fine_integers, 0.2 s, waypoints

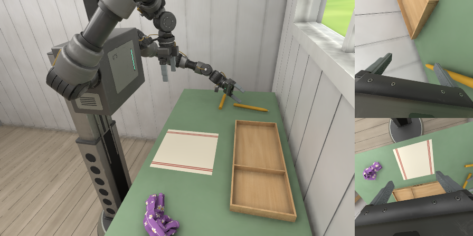R 313 47 418, 0 0 -100, 0 100 0, 110. L 626 459 122, 79 -47 -39, -12 51 -85, 110. Base. Camera 599 -807 746, -26 81 -53, 96 26 -7
31273,4684,41816,-17,31403,-5,11000,62556,45899,12222,-6869,20337,-10760,11000,0,0,0

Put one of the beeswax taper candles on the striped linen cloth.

31271,4653,41791,-21,31410,2,11000,61949,44921,9735,-8418,22258,-10739,11000,1,0,0
